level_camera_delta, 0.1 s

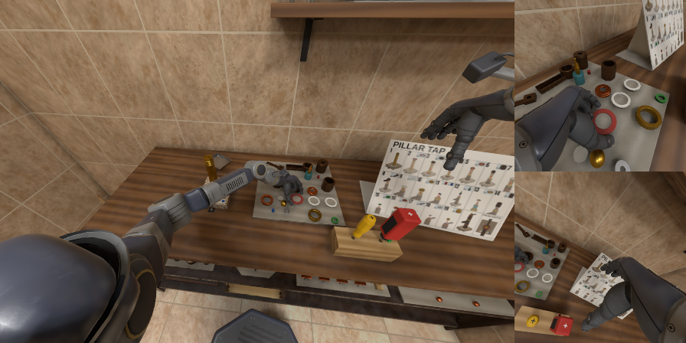R 402 228 310, 0 100 0, 31 0 95, 96, tips 15 -12 123, 21 106 124, 4 106 125, -13 107 122, -28 104 102. L 167 589 450, 43 82 -38, -66 0 -75, 41, tips 15 -8 125, 15 -86 125, 6 -43 74, -10 -41 66, -22 -39 59. Base. Head 18 44. Camera 616, 0 70 72, 100 0 0

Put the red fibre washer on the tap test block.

R500500500500500500500 L500505500500500500501t500500500i500500500m500500500r500500500l500500500 B500500500
